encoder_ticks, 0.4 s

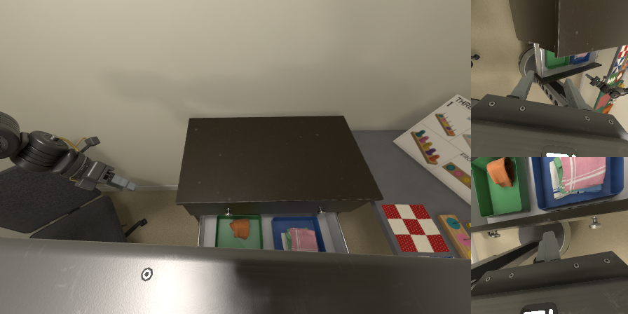R joints 3 49 -121 98 53 -28 -113, 66 -280 196, 35 28 -89, 15 -96 -24, 0. L joints 91 82 -109 128 -55 10 -57, 337 357 532, 0 -49 -87, -20 -86 48, 60. Torso joints 935. Base. Camera 120 3 1054, 54 2 -84, 4 -100 0
2087,2600,675,3163,2647,1730,763,0,3085,2979,804,3500,1422,2165,1400,60,935,0,0,2048

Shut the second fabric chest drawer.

2080,2541,702,3015,2581,1770,862,0,3085,2997,806,3515,1416,2154,1393,60,935,0,0,2048
